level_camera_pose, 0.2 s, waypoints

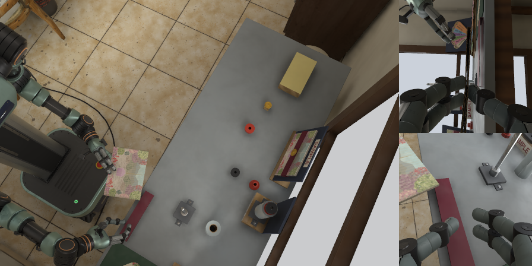R -270 1326 32, 64 67 38, 68 -26 -69, 16, tips 0 -17 145, 12 16 146, -12 16 147. L -346 1382 252, 58 -2 -81, 3 100 0, 0, tips 0 9 144, 12 -6 145, -12 -6 145. Base. Camera 2189, 1 96 28, 100 -1 0
R432831258564567538568474431016t500500500i500500500m500500500 L414846313558498419503600500000t500500500i500500500m500500500 B500500500

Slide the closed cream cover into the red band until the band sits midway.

R432831258564567538568475431016 L413845313558498419503600500000t500475485i500520489m500518490 B500482500
